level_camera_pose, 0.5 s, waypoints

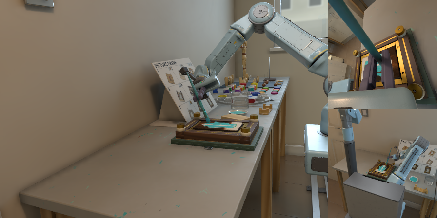R 107 171 981, -29 32 -90, -83 39 40, 9. Base. Camera 304, -1 20 98, 100 7 0
R527543495471532410417539540009 B500500500

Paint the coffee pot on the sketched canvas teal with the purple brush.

R535541490470532410417538541000
